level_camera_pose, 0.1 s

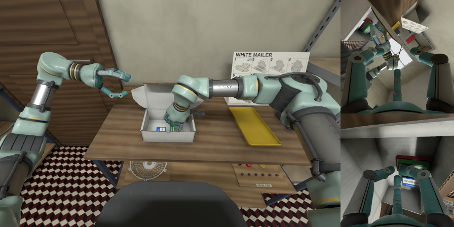R 19 424 408, -14 94 32, -58 18 -79, 14, tips 0 -15 147, 12 7 145, -13 8 146. L -179 242 454, 95 30 9, -3 -19 98, 65, tips 0 41 147, 35 -20 147, -35 -20 146. Base. Head 1 42. Camera 473, 0 67 75, 100 0 0
R505606352486594532442518421014t500500500i500500500m500500500 L455560364595530509497481598065t500500500i500500500m500500500 B500500500 E500500

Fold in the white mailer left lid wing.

R505609351487594530442517421038t500500499i531518508m500501501 L448566364587549510497484599066i501500500m499499500
